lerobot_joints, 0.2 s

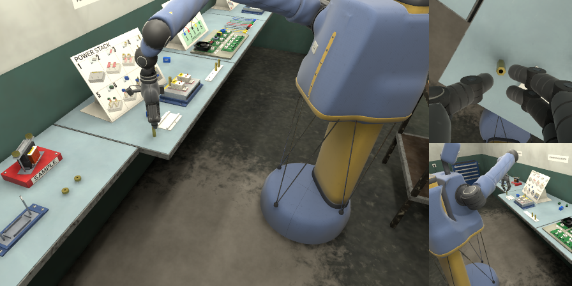R joints 110 -6 -116 65 -73 29 -115, 867 198 896, 0 0 -100, 10 -100 0, 17, tips 0 -21 177, 15 19 178, -15 19 178. Torso joints 560. Base. Camera 751 1184 1579, -10 -77 -63, -99 11 3
{"j1.pos": 109.7, "j2.pos": -6.1, "j3.pos": -115.6, "j4.pos": 64.9, "j5.pos": -72.9, "j6.pos": 29.2, "j7.pos": -114.6, "grip.pos": 11, "thumb_x.pos": 0.0, "thumb_y.pos": -20.8, "thumb_z.pos": 176.6, "index_x.pos": 15.2, "index_y.pos": 19.4, "index_z.pos": 178.1, "middle_x.pos": -15.2, "middle_y.pos": 19.1, "middle_z.pos": 178.1, "t1.pos": 560.2, "forward.pos": 0.0, "left.pos": 0.0, "turn_left.pos": 0.0}

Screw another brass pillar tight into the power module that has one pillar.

{"j1.pos": 110.1, "j2.pos": -6.6, "j3.pos": -118.6, "j4.pos": 66.0, "j5.pos": -69.3, "j6.pos": 30.5, "j7.pos": -112.5, "grip.pos": 12, "thumb_x.pos": 0.0, "thumb_y.pos": -21.3, "thumb_z.pos": 176.6, "index_x.pos": 15.2, "index_y.pos": 19.7, "index_z.pos": 178.2, "middle_x.pos": -15.2, "middle_y.pos": 19.4, "middle_z.pos": 178.3, "t1.pos": 560.4, "forward.pos": 0.1, "left.pos": -0.2, "turn_left.pos": 0.0}
